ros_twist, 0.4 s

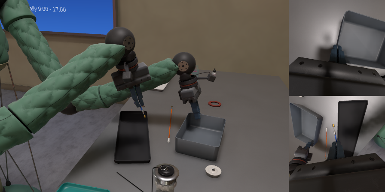R 773 60 977, 22 18 -96, -78 -56 -28, 3. L 943 243 872, 34 -3 -94, -4 -100 1, 2. Camera 1048 -638 1323, -32 86 -40, 94 35 1

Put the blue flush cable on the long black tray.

right_twist: {linear: {x: -0.011, y: -0.054, z: -0.142}, angular: {x: -0.04, y: -0.05, z: 0.26}}
right_gripper: {position: 0.000}
left_twist: {linear: {x: 0.000, y: 0.000, z: 0.000}, angular: {x: 0.00, y: 0.00, z: 0.00}}
left_gripper: {position: 0.000}
